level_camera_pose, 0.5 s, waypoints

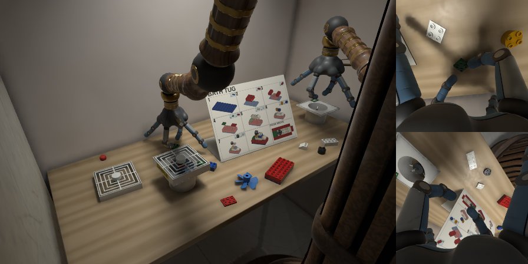R 519 463 1058, 0 100 0, -84 0 -54, 42, tips 0 -31 163, 146 0 157, 0 31 163, -146 0 157. L -117 648 995, 1 100 0, -37 0 -93, 42, tips 0 31 163, 146 0 157, 0 -30 163, -144 0 160. Base. Camera 1432, -1 51 86, 100 2 0
R630616514500600500416500446042t500500500i500500500m500500500r500500500 L471662499501600500463500407042t500500500i500500500m500500500r500500500 B500500500

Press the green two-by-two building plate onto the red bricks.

Rt500500501 L471668499500600500463500407010t500491498i499500501m500509497r498500498
